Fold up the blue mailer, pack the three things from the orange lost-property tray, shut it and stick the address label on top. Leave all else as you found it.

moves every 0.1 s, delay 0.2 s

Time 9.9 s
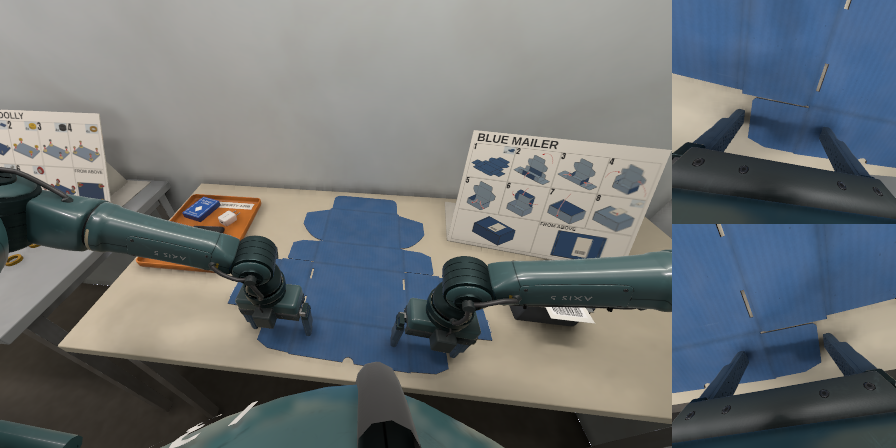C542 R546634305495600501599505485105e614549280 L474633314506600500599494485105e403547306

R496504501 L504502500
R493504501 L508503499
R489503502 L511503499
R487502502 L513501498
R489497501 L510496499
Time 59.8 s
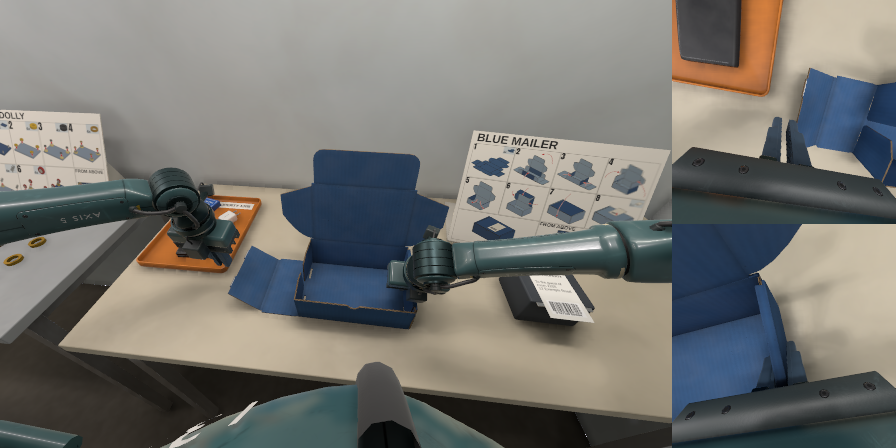C542 R544629338506590542599500486010e603546290 L440613343503598518599500485009e383544287

L501502503
L501503505500500500503
L501503505500500500503
L500502503499500500497
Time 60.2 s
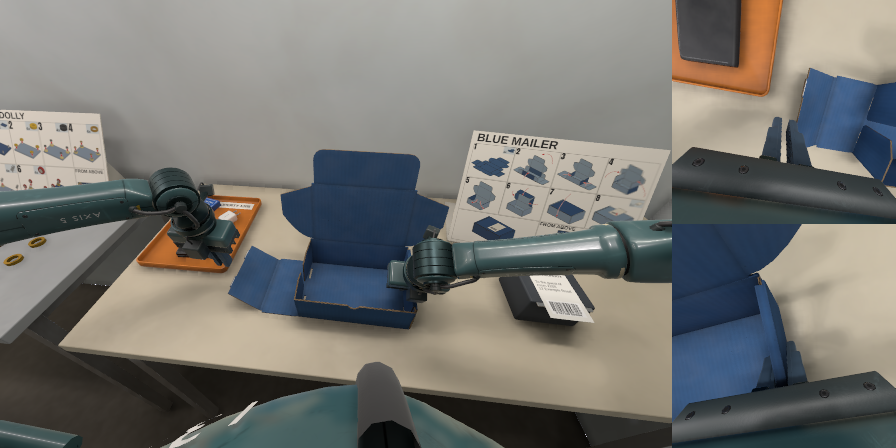C542 R544629338506590542599500486010e603546290 L440613343503598518599500485009e383544287

L500502502499500500497
hold
hold
hold
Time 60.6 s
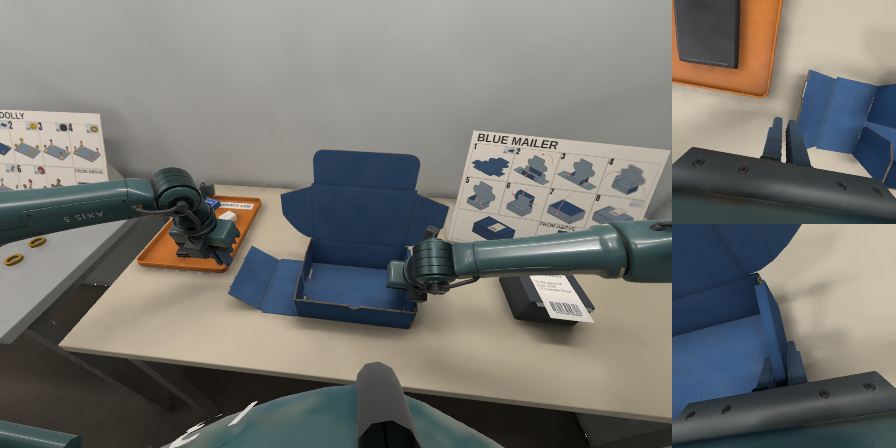C542 R544629338506590542599500486010e603546290 L440613343503598517599500485007e383544288

R503518504
R503519504
R503520503
hold
